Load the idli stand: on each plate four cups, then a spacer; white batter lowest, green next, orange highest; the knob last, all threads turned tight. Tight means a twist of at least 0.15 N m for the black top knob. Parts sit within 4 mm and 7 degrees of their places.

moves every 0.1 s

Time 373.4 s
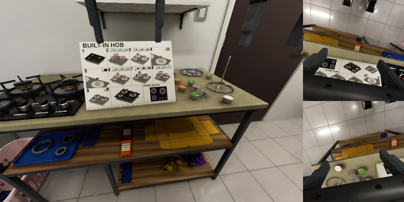C531 R566505319500600500401500486110e599476261 L490502318500600499401500486110e448472265

hold
R500498500 L500498500
R500493500e500493500 L500493500e500493500
R500486500e500485500 L500486500e500485500
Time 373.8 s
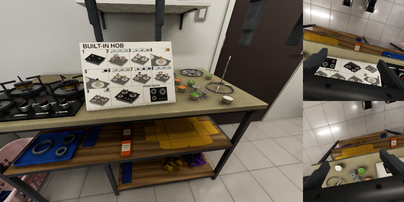C531 R566504319500600500401500486110e599477261 L490502318500600499401500486110e448473265

R500480500e500480500 L500480500e500480500
R500475500e498478500 L500475500e502480501
R500475500e498478501 L500475500e502480501
R500478500e499479500 L500478500e501479500
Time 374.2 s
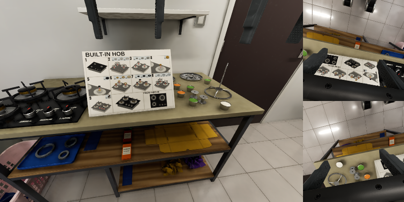C531 R566503319500600500401500486110e598477261 L490501318500600499401500486110e449473265

R500480500e500479500 L500480500e500479500
R500480500e500479500 L500480500e500479500
R500479500e500480500 L500479500e500479500
R500480500e501480500 L500480500e500479500
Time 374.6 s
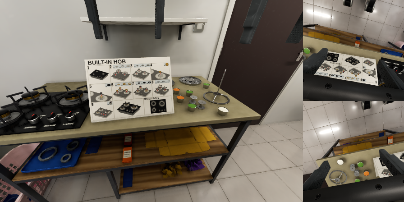C531 R566503320500600500401500486110e598477261 L490501318500600499401500486110e449473265

R500479500e500479500 L500479500e500479500
R500479500e500479500 L500479500e500479500
R500479500e500479500 L500479500e500479500
R500480500e500479500 L500480500e500479500
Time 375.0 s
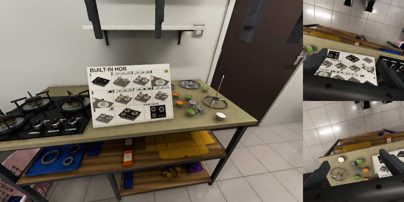C531 R566503319500600500401500486110e598477261 L490501318500600499401500486110e449473265

R500482500e501480500 L500482500e498479500
R500488500e503483500 L500488500e496480500
R500495500 L500495500
hold
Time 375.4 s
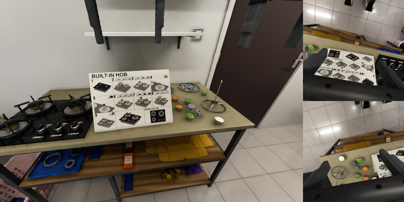C531 R566505319500600500401500486110e599476261 L490503318500600499401500486110e448471265

hold
hold
hold
hold
R500500501500500501500
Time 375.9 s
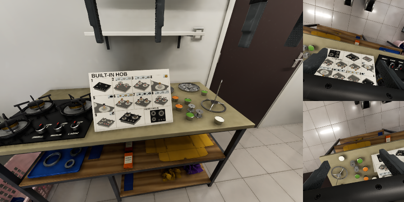C531 R566505319500600500401500486110e599476261 L490502318500600499401500486110e448472265

R500500502501501502500
R501501504502503505500e504501496
R501501505504504508500e507502493
R502501508505505510500e509504492
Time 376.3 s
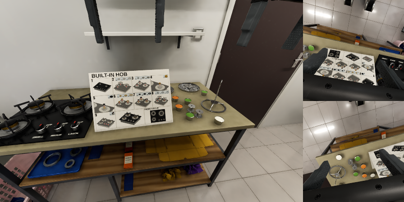C531 R567505321491600504401492490110e601477259 L490503318500600499401500486110e448472265

R502500510506507513500e511506491
R503499513507509516500e513507489
R504498515509510518500e515509487
R505497518510511521500e516511486
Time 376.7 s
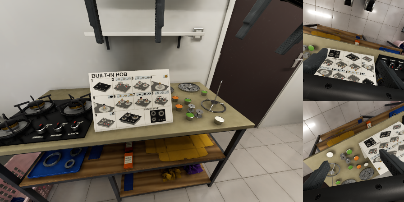C531 R568505327469593518405468501110e606480255 L490503318500600499401500486110e448472265

R507494521510513524500e517514486
R510491524511515526500e518516486
R514488526511517528500e520519485
R518486528511518530500e520521486
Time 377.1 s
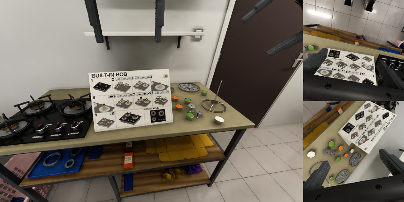C531 R573501338443571541427433513110e614487249 L490502318500600499401500486110e448472265

R522484529511520533500e520524487
R527483530511521535500e519527488
R532481530510522537500e518529490
R537480530508522540500e517532493
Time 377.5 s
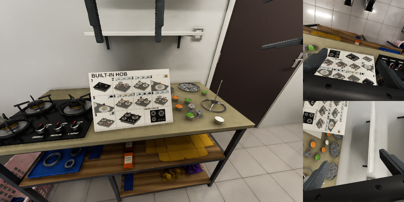C531 R585493350433528569477404516110e622497244 L490502318500600499401500486110e448472265

R540481529506522542500e516534497
R542483528504521544500e514535500
R543487526503520547500e512536503
R543492524500519548500
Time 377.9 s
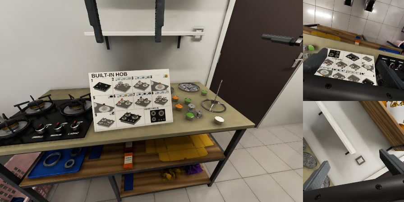C531 R603487362454485587546411509110e628512244 L490502318500600499401500486110e448472265

R540500523498516549500
R535507523496514549500
R528516524493512547500
R520523523491510544500
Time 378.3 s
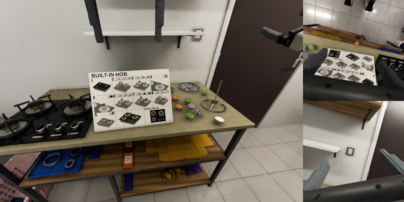C531 R617491372489472595593463500110e630527250 L490502318500600500401500486110e448472265

R511530522488509540500e498527522
R502533521486508536500e495522524 Le499499500
R492536520484506530500e493517526
R483535516483505525500e492512525
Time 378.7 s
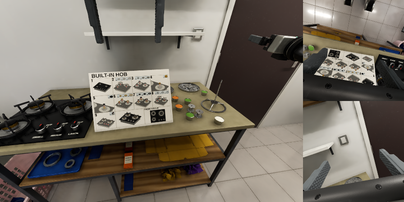C531 R616506381509492599599512492110e628537260 L490502318500600500401500486110e448472265

R478536512481504520500e492508522
R475533508480503515500e491503523
R473533505479501510500e491501521
R473533500479500505500e492499518
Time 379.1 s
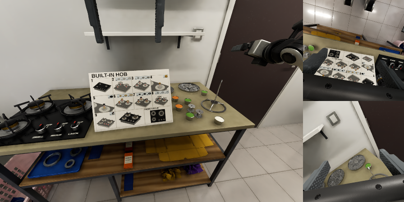C531 R605520384510523597594528483110e624539269 L490503318500600499401500486110e448472265

R477534496479500501500e493497515
R483537492478499497500e494497512
R490540489477498494500e496496508
R497540487478497493500e498494505
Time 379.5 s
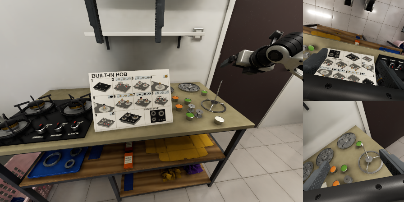C531 R598536380511552584596516477110e622537274 L490503318500600499401500486110e448472265

R502536487481497493500e500495501
R505531488485498493500e501496499
R505525489488498494500
R505518491491498496500
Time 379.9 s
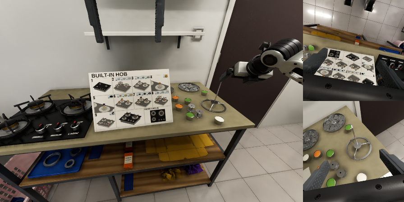C531 R600548375514568572598503479110e622536274 L490502318500600499401500486110e448472265

R503512494494499498500
R502506497497500499500
hold
hold
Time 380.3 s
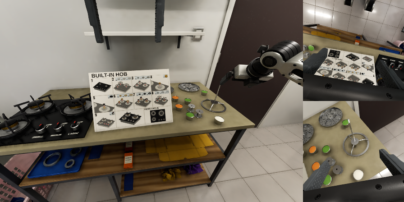C531 R601551374515571569598500479110e622536274 L490502318500600499401500486110e448472265

R498505505500499500500
R496512511501498499500
R494520519503498499500
R493525524504498499460
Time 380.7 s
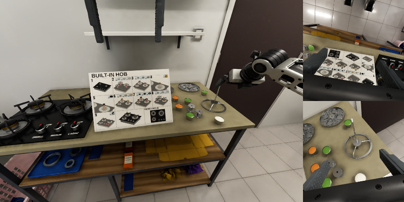C531 R599557379514569571598500481108e620537276 L490502318500600500401500486110e448472265

R491531529505497499460
R490535532506496499461
R489537533506496499500
R489537533506496500500
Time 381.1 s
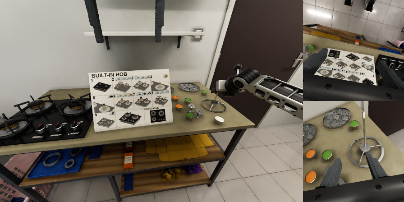C531 R594571393510563577599500487054e615543283 L490502318500600500401500486110e448472265

R489537532506496500500
R490536531506496499500
R491532528505496499500
R492527524504497500500
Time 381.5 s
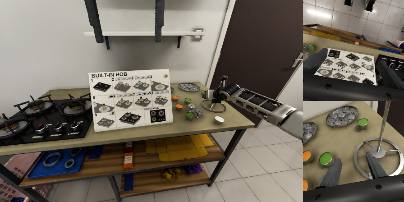C531 R590586406506557582600500493054e607551290 L490502318500600500401500486110e448472265

R495520518503498500500
R496514511502499500500
R498506505
R500501502501500500500
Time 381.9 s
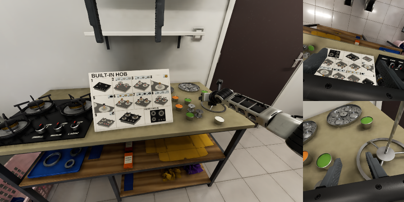C531 R589591410505555583600500494054e602554294 L490502318500600500401500486110e448472265

hold
R500500500
B501500501
B508500505
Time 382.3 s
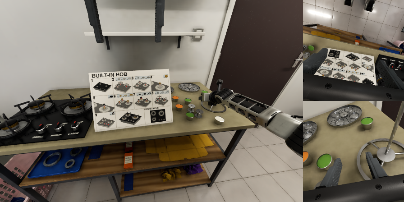C531 R589591410505554584600500494054e602554293 L490502318500600500401500486110e448472265

B520500513
B534501523
R498502502 B547501532
B556502538
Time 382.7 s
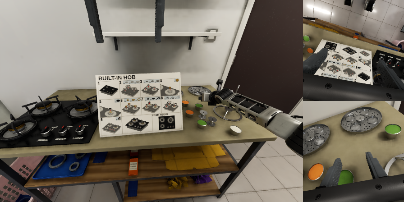C531 R589591410505554584600500494054e603554289 L490502318500600500401500486110e449472263

L499500501 B561502541
B561503542
B558502540
R500499500 B551502535
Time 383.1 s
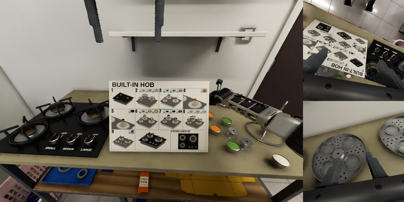C531 R589591410505555584600500494054e603554289 L490502318500600499401500486110e449472263

B541501528
B528501520
R501499498 B514500510
R502499498 L501499498
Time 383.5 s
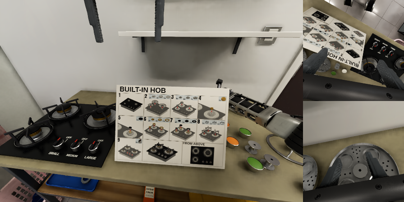C531 R589591410505555584600500494054e602554293 L490502318500600499401500486110e448472265

hold
R501499499
hold
hold
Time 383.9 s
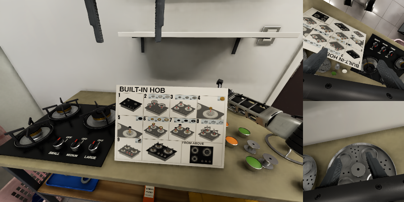C531 R589591410505555584600500494054e602554294 L490502318500600499401500486110e448472265

hold
R499507499
R499513499
R498516499
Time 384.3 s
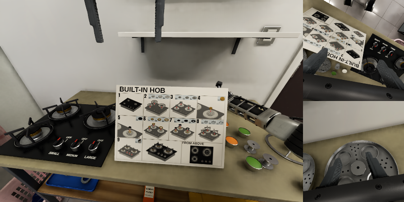C531 R589594410505555584600500494054e601555293 L490502318500600499401500486110e448472265

R499513499500499499500
R499508499
R500502500500500500500
R499500500
hold
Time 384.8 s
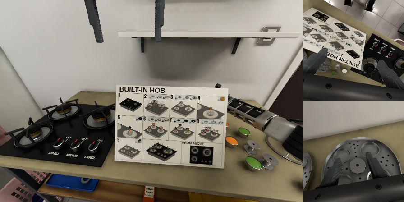C531 R588597409505555584600500494054e601556293 L490502318500600499401500486110e448472265

hold
R500500500
R501501500
R502508501
R504515502
R503518501
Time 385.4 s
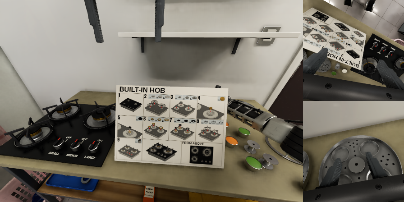C531 R589600410505555584600500494054e599557294 L490502318500600500401500486110e448472265

R502515500
R500509500
R500503500
hold
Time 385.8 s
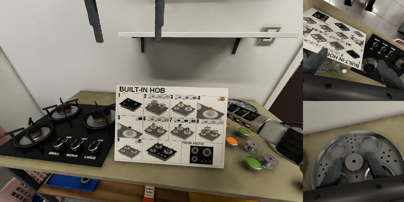C531 R590605410505555584600500494054e598559294 L490502318500600499401500486110e448472265

hold
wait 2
R500500500500500500460
R500500500500500500460
R500500500500500500461
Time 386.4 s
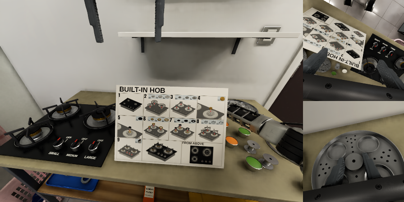C531 R590605410505555584600500494039e598559294 L490502318500600499401500486110e448472265

hold
R500496500
R500488500
R503482497500501500500
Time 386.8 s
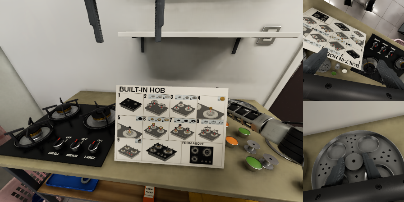C531 R590602409505555584600500494039e599558294 L490502318500600499401500486110e448472265

R508482492500504500500
R515484484500508500500
R521485476500512500500
R526484471501515500500
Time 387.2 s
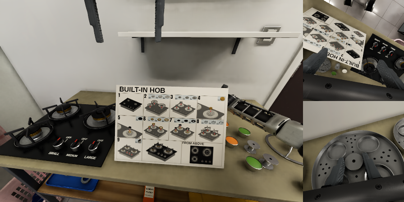C531 R597595401516555582598500481039e606556289 L490502318500600499401500486110e448472265

R529484468501517500500
R530484466500518500500
R530484465500518500500
R530485465500517500500
